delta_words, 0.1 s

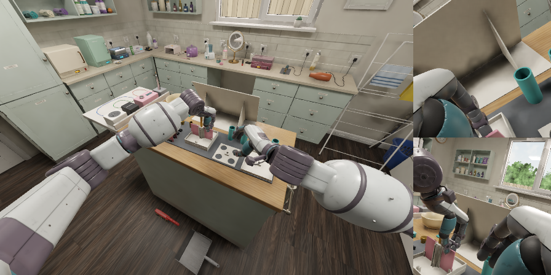R 125 445 437, -37 83 43, 7 -43 90, 50, tips 22 23 153, 30 93 155, 6 94 154. L 11 534 651, 1 100 3, -44 3 -90, 0, tips 22 -48 153, 30 -67 154, 6 -68 154. Base. Head 0 43. Camera 648, 0 68 73, 100 0 0

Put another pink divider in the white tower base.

R right 0 open 1t500499500i500500500m500500500 L down 6t501490497i500507497m500503499 B500500500
